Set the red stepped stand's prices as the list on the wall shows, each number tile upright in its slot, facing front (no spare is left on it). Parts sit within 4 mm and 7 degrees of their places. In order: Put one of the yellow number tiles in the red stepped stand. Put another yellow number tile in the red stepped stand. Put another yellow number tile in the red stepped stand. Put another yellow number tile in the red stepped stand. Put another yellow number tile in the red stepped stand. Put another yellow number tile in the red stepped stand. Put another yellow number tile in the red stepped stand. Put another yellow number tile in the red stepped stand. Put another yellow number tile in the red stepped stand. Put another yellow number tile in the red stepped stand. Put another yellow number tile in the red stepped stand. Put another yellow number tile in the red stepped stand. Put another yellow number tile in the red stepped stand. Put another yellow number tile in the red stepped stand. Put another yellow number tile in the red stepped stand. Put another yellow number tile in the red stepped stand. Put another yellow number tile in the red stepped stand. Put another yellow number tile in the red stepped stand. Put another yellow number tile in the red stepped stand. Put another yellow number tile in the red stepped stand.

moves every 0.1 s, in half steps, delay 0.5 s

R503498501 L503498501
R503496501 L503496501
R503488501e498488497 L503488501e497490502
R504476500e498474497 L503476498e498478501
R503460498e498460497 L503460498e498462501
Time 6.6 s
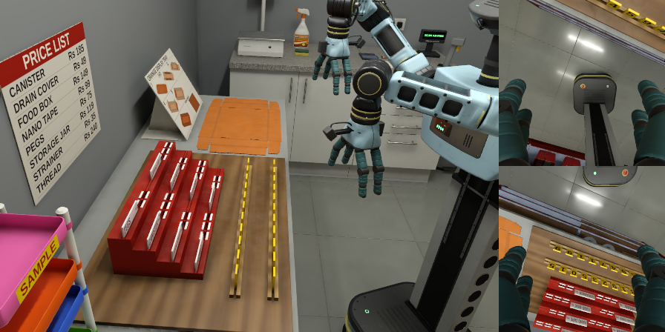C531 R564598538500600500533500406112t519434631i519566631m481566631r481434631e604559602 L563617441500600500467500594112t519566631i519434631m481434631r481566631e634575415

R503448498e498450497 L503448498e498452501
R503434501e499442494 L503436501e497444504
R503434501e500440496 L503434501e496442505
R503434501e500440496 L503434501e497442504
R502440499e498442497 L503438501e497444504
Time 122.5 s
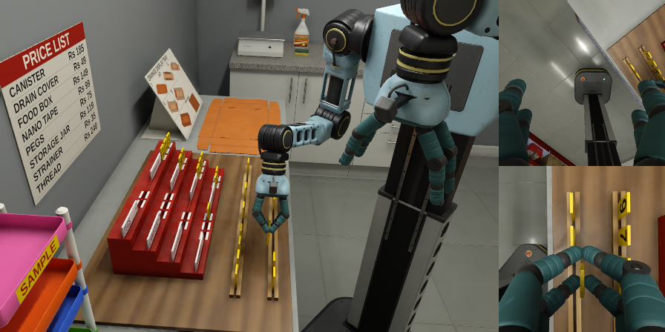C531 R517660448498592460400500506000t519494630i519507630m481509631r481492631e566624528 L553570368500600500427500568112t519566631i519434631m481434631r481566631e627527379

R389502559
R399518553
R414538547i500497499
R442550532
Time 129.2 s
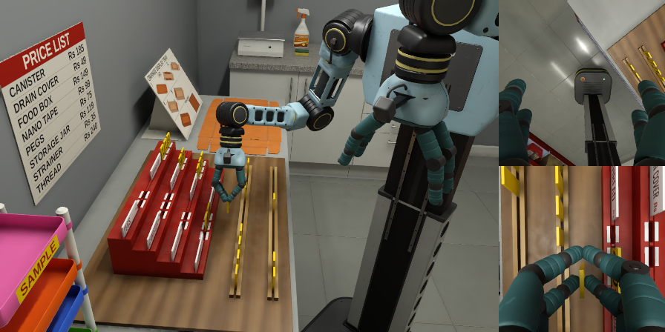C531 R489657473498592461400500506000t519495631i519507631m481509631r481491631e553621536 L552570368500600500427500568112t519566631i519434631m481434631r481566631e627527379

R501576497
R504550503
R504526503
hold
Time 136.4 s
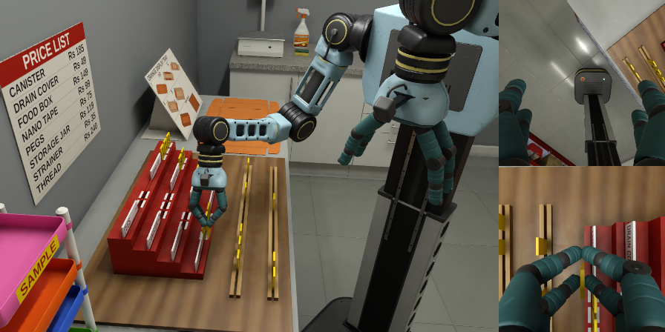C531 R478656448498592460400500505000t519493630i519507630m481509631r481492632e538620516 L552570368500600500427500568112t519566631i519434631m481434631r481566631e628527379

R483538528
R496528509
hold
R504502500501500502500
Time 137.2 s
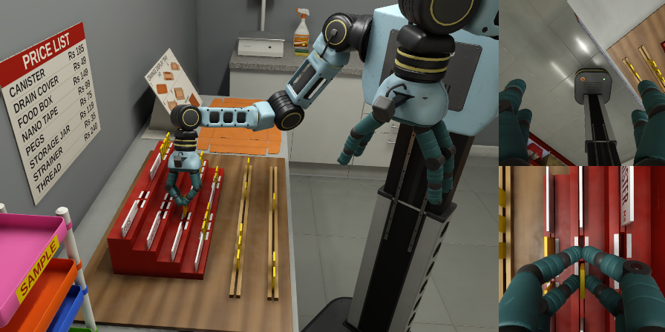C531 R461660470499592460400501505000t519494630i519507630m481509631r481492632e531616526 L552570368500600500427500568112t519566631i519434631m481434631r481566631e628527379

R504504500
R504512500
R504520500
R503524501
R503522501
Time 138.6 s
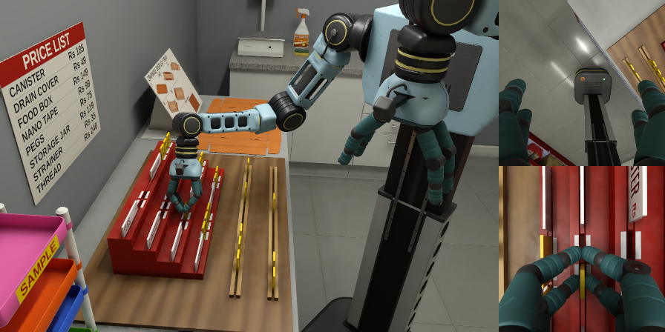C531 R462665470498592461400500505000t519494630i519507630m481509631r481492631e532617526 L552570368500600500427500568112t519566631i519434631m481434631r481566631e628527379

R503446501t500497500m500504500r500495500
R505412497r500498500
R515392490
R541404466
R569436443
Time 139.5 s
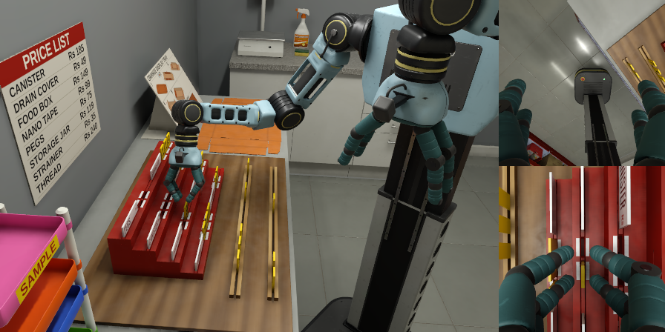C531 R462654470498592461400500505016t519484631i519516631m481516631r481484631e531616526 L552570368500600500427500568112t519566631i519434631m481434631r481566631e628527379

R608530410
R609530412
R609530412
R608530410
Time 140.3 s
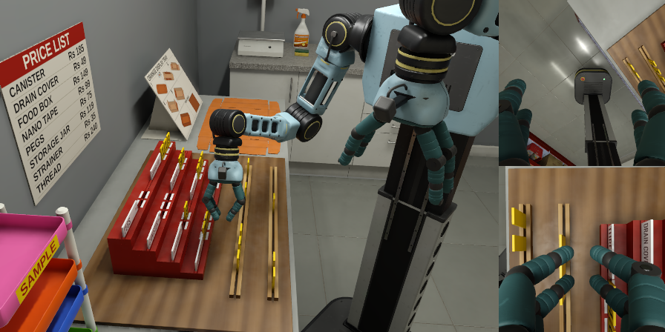C531 R492652444498592461400500505016t519484631i519516631m481516631r481484631e544622519 L552570368500600500427500568112t519566631i519434631m481434631r481566631e628527379

R565556448
R536556473
R514542492
hold
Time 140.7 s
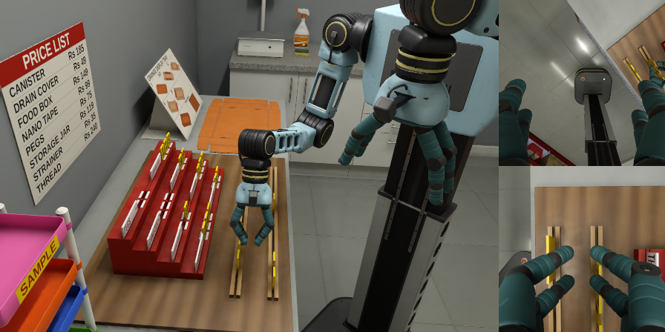C531 R509658430498592461400500505016t519484631i519516631m481516631r481484631e552624513 L553570368500600500427500568112t519566631i519434631m481434631r481566631e627527379

R502508503
hold
hold
hold
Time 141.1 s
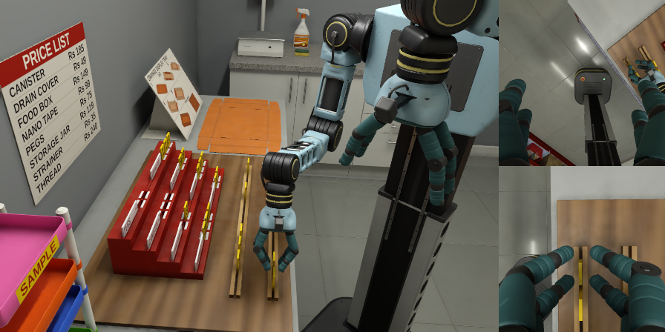C531 R521667419498592462400500505016t519484631i519516631m481516631r481484631e558625508 L553570367500600500427500568112t519566631i519434631m481434631r481566631e628527379

R499516503t500505500i500495500m500495500r500506500
R499532503
R499532503t500505500i500495500m500495500
R499520503t500506500i500495500m500495500r500506500
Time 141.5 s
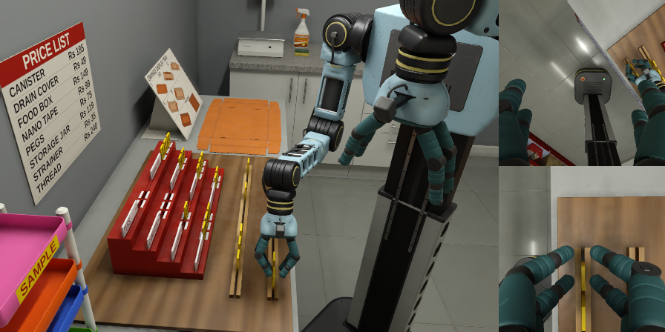C531 R521670419498592461400500505016t519484631i519516631m481516631r481484631e559625508 L553570368500600500427500568112t519566631i519434631m481434631r481566631e628527379

R501508502t500505500i500495500m500495500r500506500
Rt500506500i500495500m500495500r500506500
Ri500495500m500499500r500501500
Rt500504498i500494497m500493497r500508496
Rt500513492i500479488m500478488r500522487
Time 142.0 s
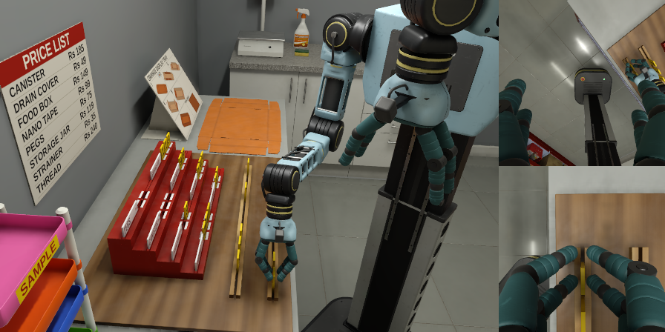C531 R521673419498592461400500505007t519489631i519512631m481512631r481488631e559625508 L553570368500600500427500568112t519566631i519434631m481434631r481566631e628527379

Rt500508495i500486492m500485492r500516492
Rt500501499i500497498m500495498r500505498
R501494502i500498499
R500474504t500501499i500498499
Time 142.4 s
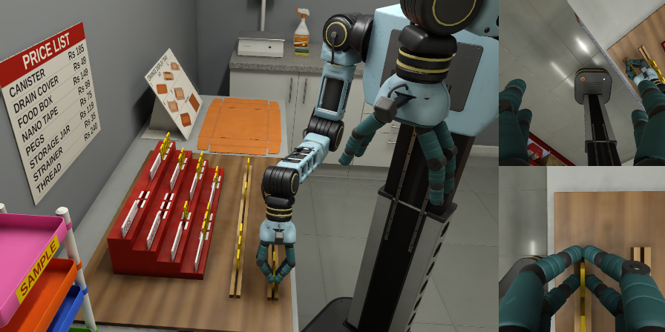C531 R521674419498592461400500505000t519494632i519508632m481510632r481492632e559625508 L553570368500600500427500568112t519566631i519434631m481434631r481566631e628527379

R495450507
R470430524t500501499
R439422543
R409430562
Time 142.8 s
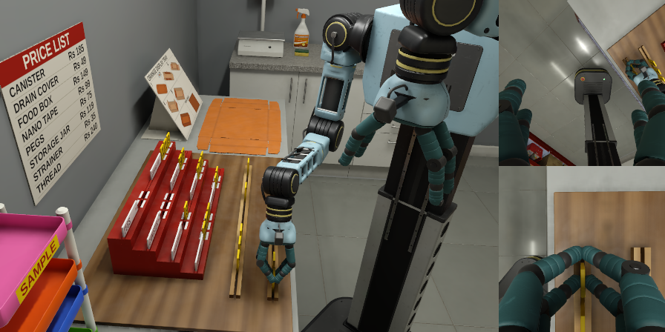C531 R521674419498592461400500505000t519494630i519507631m481509631r481493631e559625508 L553570368500600500427500568112t519566631i519434631m481434631r481566631e627527379

R392442573
R384450580
R383454581
R383454581
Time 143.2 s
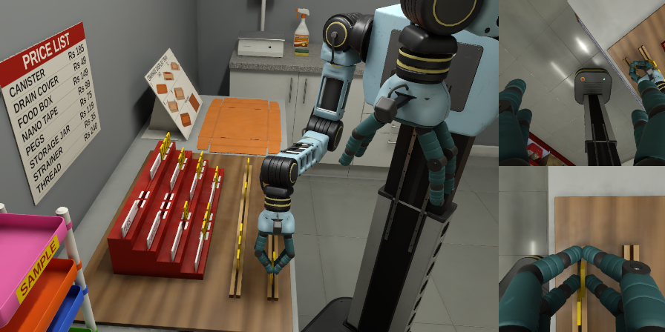C531 R519667421498592461400500505000t519494630i519507631m481510631r481492631e558625509 L553570367500600500427500568112t519566631i519434631m481434631r481566631e628527379

R383456581
R383454581
R383456581t500502500
R383462581
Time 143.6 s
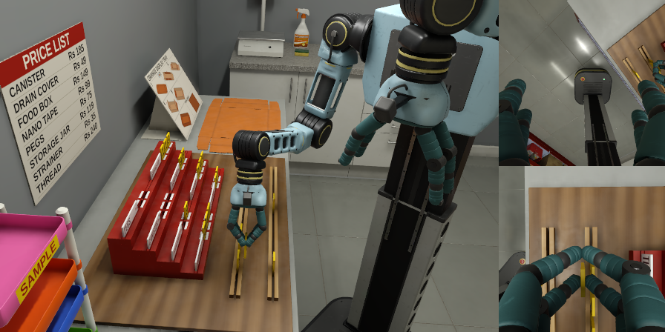C531 R501657433498592461400500505000t519494630i519507631m481510631r481492631e550624512 L552570368500600500427500568112t519566631i519434631m481434631r481566631e628527379

R388474578
R410516564t500503499i500497499
R437558547
R466580526
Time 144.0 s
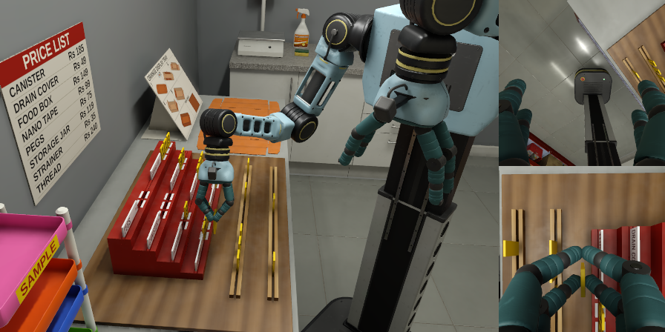C531 R482650446498592461400500505000t519494630i519507631m481510631r481492631e540621516 L553570368500600500427500568112t519566631i519434631m481434631r481566631e628527379

R486576512
R498552505i500496498
R504528503
hold
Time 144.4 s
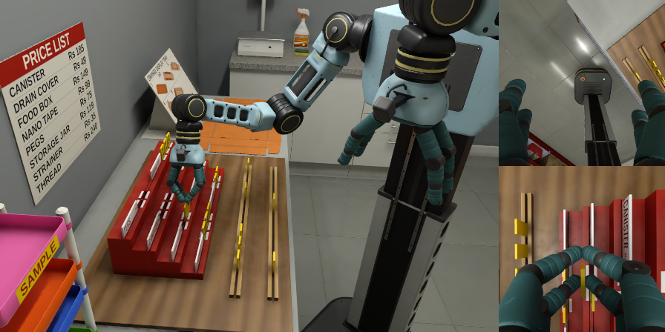C531 R464648457499592461400501505000t519494631i519507631m481510631r481492631e529615519 L552570368500600500427500568112t519566631i519434631m481434631r481566631e628527379

hold
Rt500502499i500497499
hold
hold
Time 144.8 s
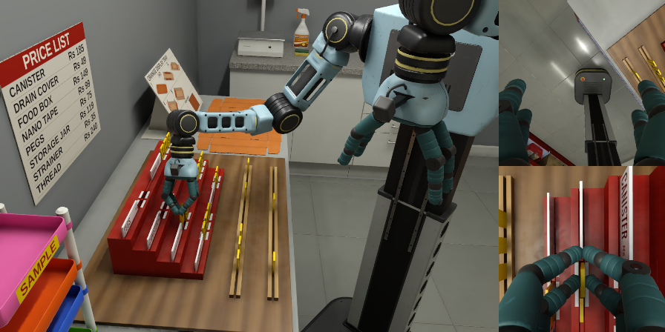C531 R461660460498592461400500505000t519494631i519507631m481510631r481492631e529615519 L552570368500600500427500568112t519566631i519434631m481434631r481566631e628527379

R504500503
hold
R504502503
R503506501
R503516501
R504522500
R504524500
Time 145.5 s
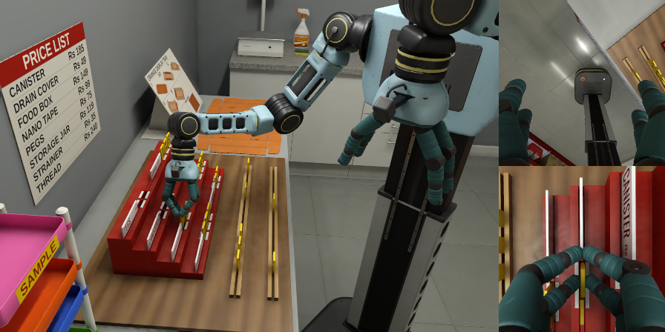C531 R461660460498592461400500505000t519494631i519507631m481510631r481492631e529615519 L552570368500600500427500568112t519566631i519434631m481434631r481566631e628527379

R503518501
R503510501
hold
hold
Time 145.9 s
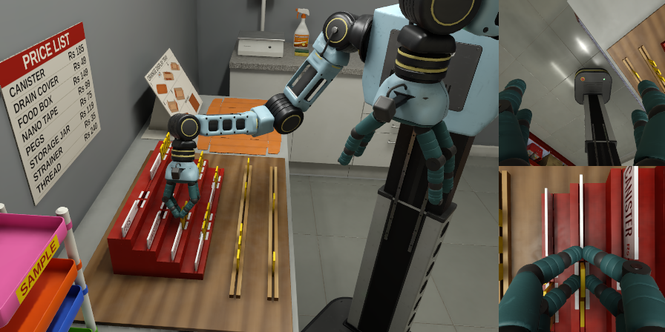C531 R461662460498592461400500505000t519494631i519507631m481510631r481492631e529616519 L552570368500600500427500568112t519566631i519434631m481434631r481566631e628527379

hold
hold
R503504501t500500499i500498499m500495498r500504498
Rt500496500i500502500m500500499r500499499
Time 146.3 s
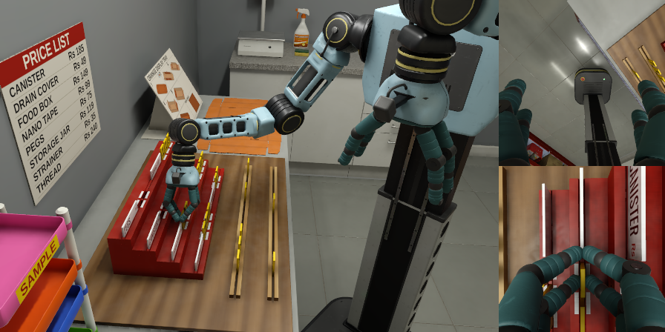C531 R461665460498592461400500505000t519494631i519507631m481510631r481492631e530616519 L552570368500600500427500568112t519566631i519434631m481434631r481566631e628527379

R503502501t500491501i500507501m500505500r500493500
R503496501t500491501i500509501m500506500r500492500
R503474501i500507500m500506500r500492500
R504448503r500496500
R507414508m500502500
R515396519
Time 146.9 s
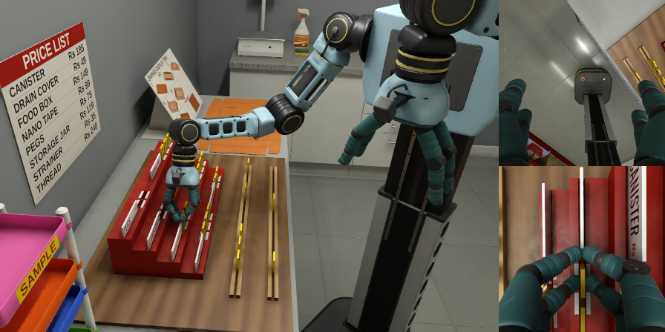C531 R461665460498592461400500505000t519493630i519508631m481510631r481492631e530616519 L553570368500600500427500568112t519566631i519434631m481434631r481566631e628527379

R537416546
R560450572499500498500
R579490593
R587514603
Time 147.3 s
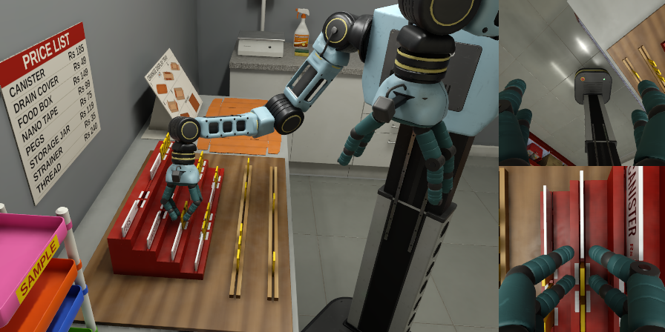C531 R461662460498592461400500505015t519484631i519515631m481516631r481484631e530616519 L552570368500600500427500568112t519566631i519434631m481434631r481566631e628527379

R589528606
R589532606
R589534606
R588534605
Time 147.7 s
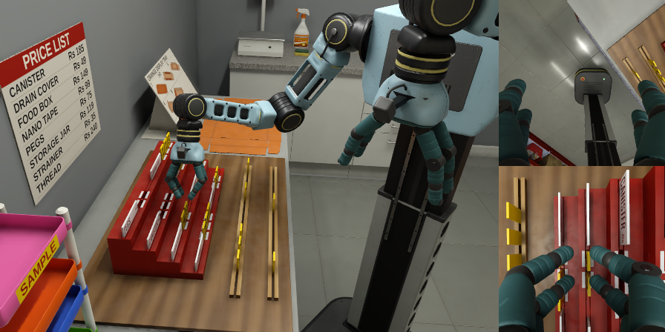C531 R466649466497592461400499505016t519484631i519516631m481516631r481484631e532617525 L552570368500600500427500568112t519566631i519434631m481434631r481566631e628527379

R589534606
R586536606
R584544602
R575552591
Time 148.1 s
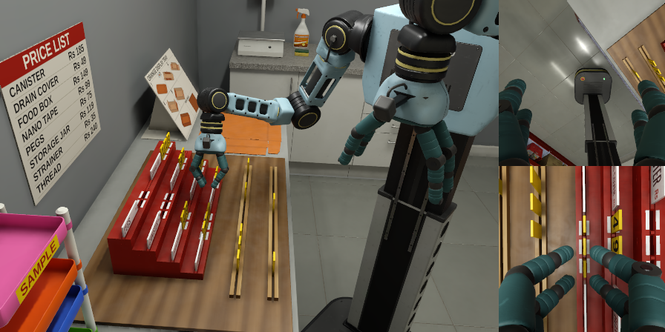C531 R480652482497592460400500506016t519484631i519516631m481516631r481484631e547620538 L552570368500600500427500568112t519566631i519434631m481434631r481566631e627527379

R554560564
R531558535
R512542514
R505522504
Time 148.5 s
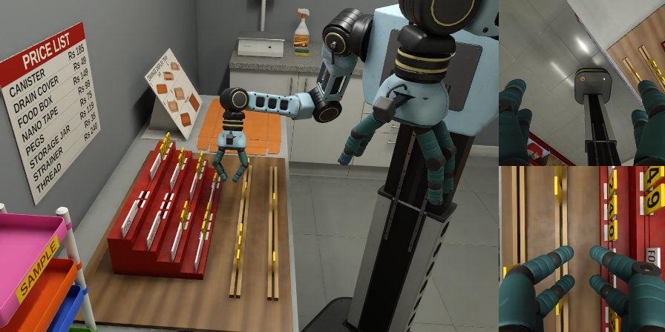C531 R493658499498592460400500505016t519484631i519516631m481516631r481484631e566618548 L552570368500600500427500568112t519566631i519434631m481434631r481566631e627527379

hold
hold
hold
R503518501t500506500i500496500m500495500r500505500
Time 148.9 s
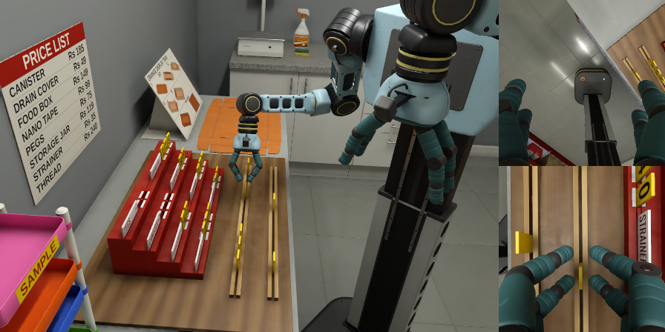C531 R503667511498592460400500505016t519484631i519516631m481516631r481484631e578614552 L553570368500600500427500568112t519566631i519434631m481434631r481566631e627527379

R503532501
R503534501i500496500m500495500r500505500
R502522499t500506500i500496500m500495500r500505500
Rt500506500i500496500m500495500r500505500
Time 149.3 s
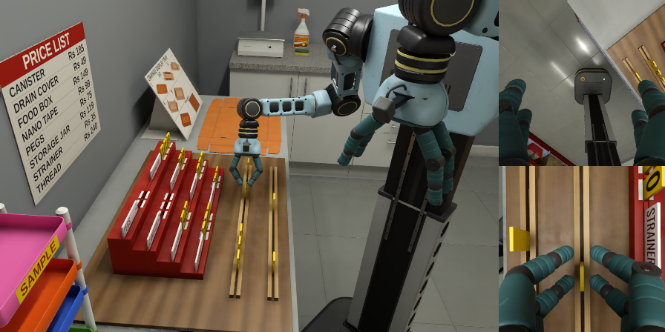C531 R503670511498592461400500505016t519484631i519516631m481516631r481484631e579614551 L552570368500600500427500568112t519566631i519434631m481434631r481566631e627527379

Ri500496500m500495500r500505500
Rt500503500i500496500m500499500r500501500
Ri500495501
Ri500495500m500500499r500500499
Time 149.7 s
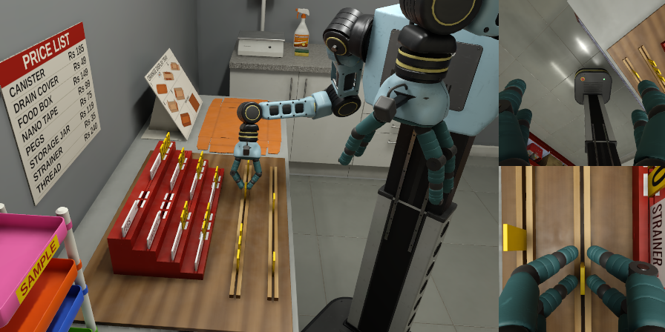C531 R503673511498592461400500505007t519489631i519513631m481512631r481488631e579615551 L552570368500600500427500568112t519566631i519434631m481434631r481566631e627527379

Rt500509495i500488494m500486493r500514493
R501498502t500505498i500496497m500493498r500507498
R501494502
R501474502m500494498r500506498
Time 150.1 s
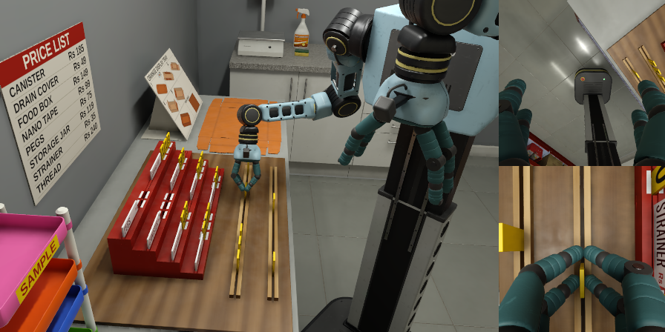C531 R503675511498592461400500505000t519495632i519509631m481509632r481491632e578615551 L552570368500600500427500568112t519566631i519434631m481434631r481566631e627527379

R497452499
R476428486
R451416473t500503498i500496498
R422418459e407518485
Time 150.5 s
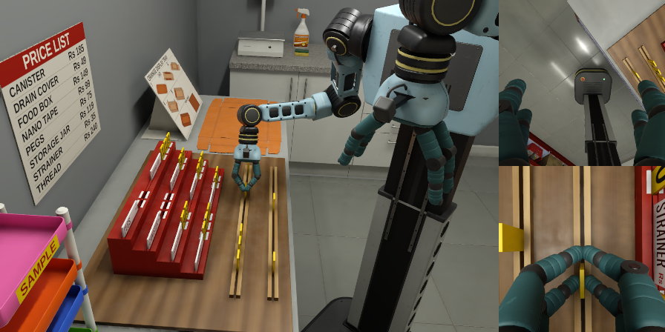C531 R503675511498592461400500505000t519496631i519507631m481509631r481492631e578615550 L552570368500600500427500568112t519566631i519434631m481434631r481566631e627527379

R405426448
R396434444t500502499
R392436441i500496498
R392436441
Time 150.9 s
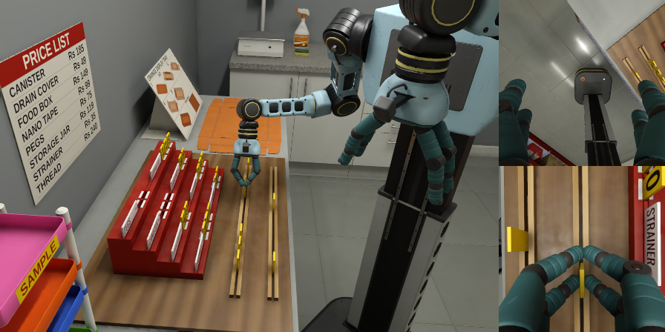C531 R502668511498592461400500505000t519496631i519509631m481509631r481492631e578615551 L553570368500600500427500568112t519566631i519434631m481434631r481566631e627527379

R392436441
R393436443
R392438441
R392444441t500502499
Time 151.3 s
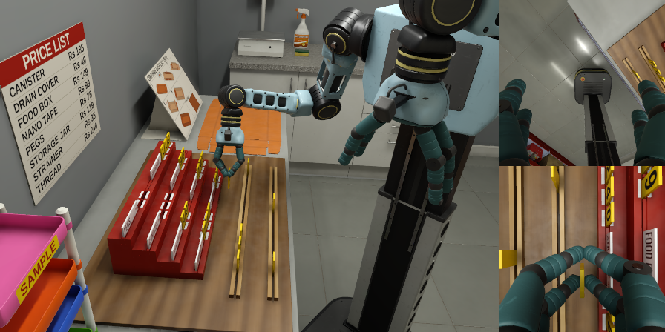C531 R488656503499592461400501505000t519496631i519509631m481509631r481492631e561617549 L552570368500600500427500568112t519566631i519434631m481434631r481566631e627527379

R395458442
R417504452
R443550467
R472574483i500497499
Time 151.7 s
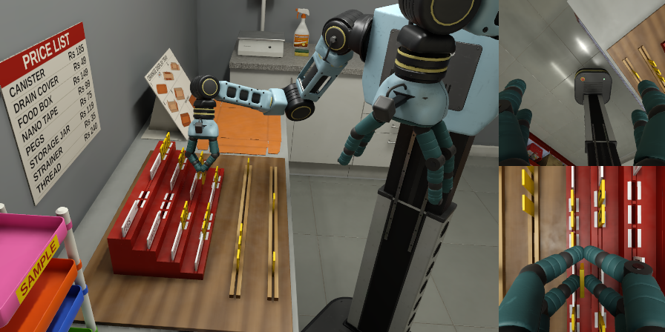C531 R470646493499592461400501505000t519496631i519509631m481509631r481492631e540615542 L552570368500600500427500568112t519566631i519434631m481434631r481566631e628527379

R491572491t500502499
R501550497
hold
R504510500
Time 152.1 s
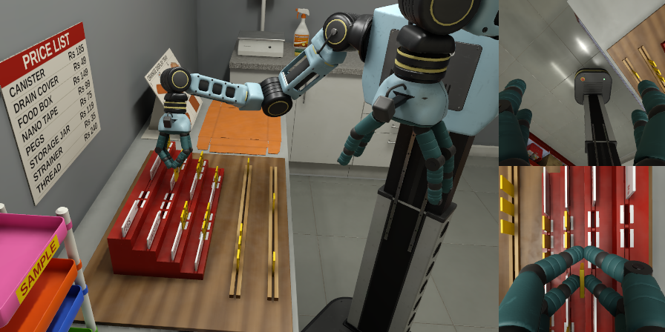C531 R452640484499592461400501505000t519496631i519509631m481509631r481492631e522608533 L552570368500600500427500568112t519566631i519434631m481434631r481566631e628527379

hold
hold
hold
hold
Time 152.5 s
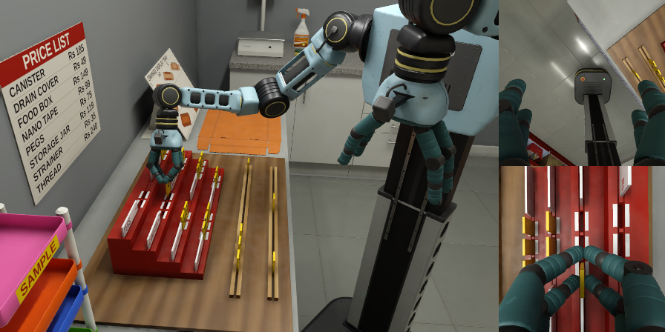C531 R448652482499592461400501505000t519496631i519509631m481509631r481492631e521608529 L552570368500600500427500568112t519566631i519434631m481434631r481566631e628527378

hold
R504498500
hold
hold
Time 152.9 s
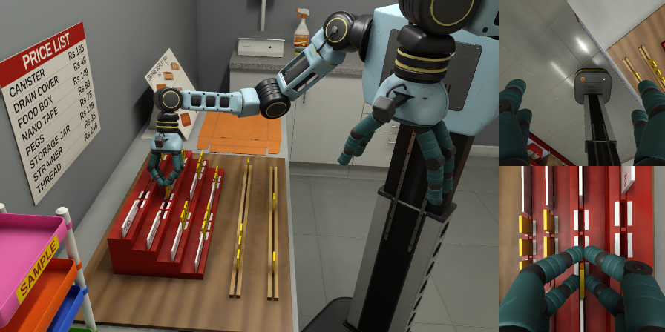C531 R448652482498592461400500505000t519496631i519509631m481509631r481492631e521608529 L552570368500600500427500568112t519566631i519434631m481434631r481566631e628527379

R504498500
R504502500
R504512500
R504520500
R504524500
R504522500
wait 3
